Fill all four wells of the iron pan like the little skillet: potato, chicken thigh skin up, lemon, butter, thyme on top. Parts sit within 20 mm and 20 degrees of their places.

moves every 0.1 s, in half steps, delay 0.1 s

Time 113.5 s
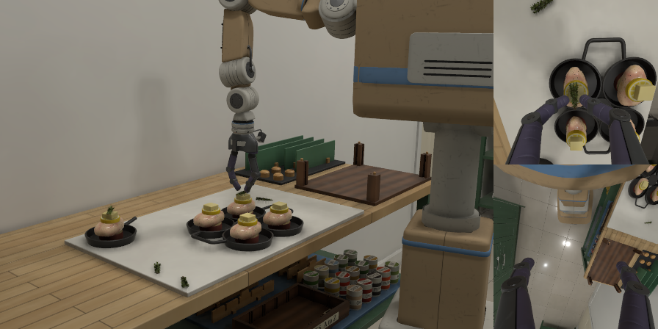C513 R640499638500600500410500543126t500426646i500574647e671431582 L497606634500600501576500435017t500515646i500481647e496482645

L523488562514542484500
L529512581518556478500
L532530589517562474500
L533542593515562472500
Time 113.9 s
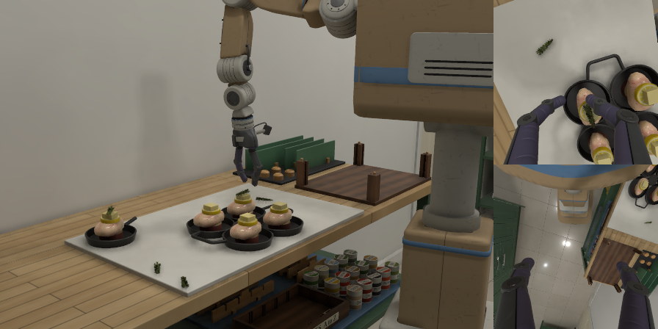C513 R641499638500600500410500543126t500426646i500574647e671431582 L503607650517598509547499412031t500524646i500476647e496482645

L530544589511560473500
L525540576507552477500
L519532562504542481500
L512530555504534483500
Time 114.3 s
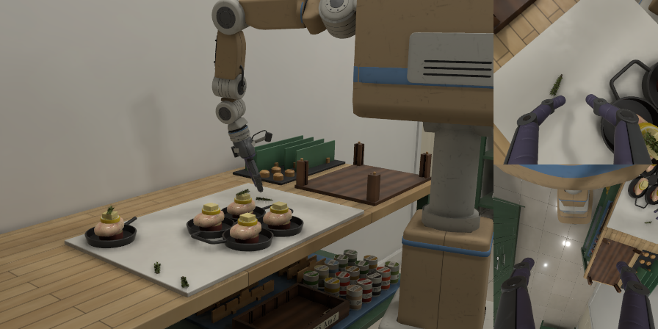C513 R640499638500600500410500543126t500426646i500574647e671431582 L508616666535594505514500401031t500524646i500476647e492494641

L511530543502528486500
L516532530499524488500
L518524518499518492500
L513512509
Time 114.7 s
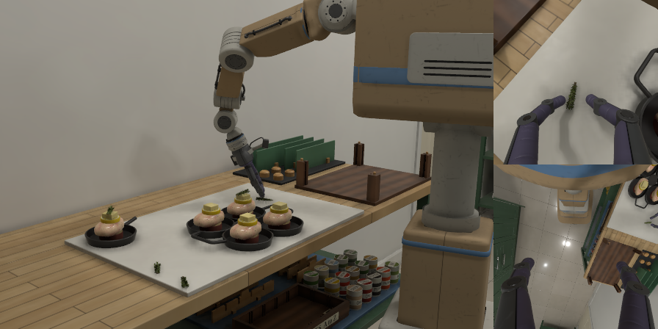C513 R640499637500600500410500543126t500426646i500574647e671431582 L511623675546589498495500400031t500524646i500476647e494516638

hold
hold
hold
hold
